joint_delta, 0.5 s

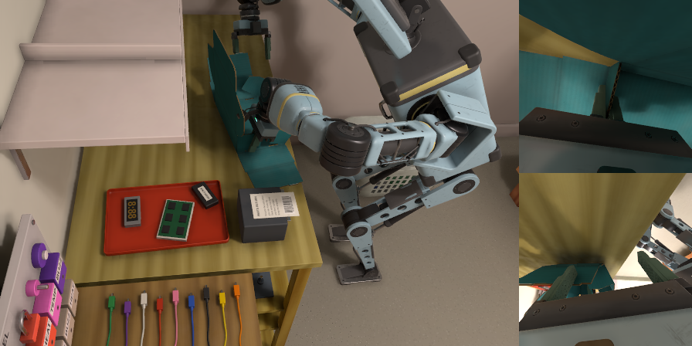R joints 138 63 -102 96 -52 76 -85, 517 -279 75, -8 56 -82, -92 -35 -14, 110. L joints 140 26 -107 104 -95 76 -87, 548 103 17, 26 5 -96, 25 -97 1, 3. Torso joints 277. Base. Camera 690 1017 936, -13 -66 -74, -99 9 9

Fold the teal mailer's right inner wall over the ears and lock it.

R609428490686289444687500 L486495494486504494490497 T502 B500500500
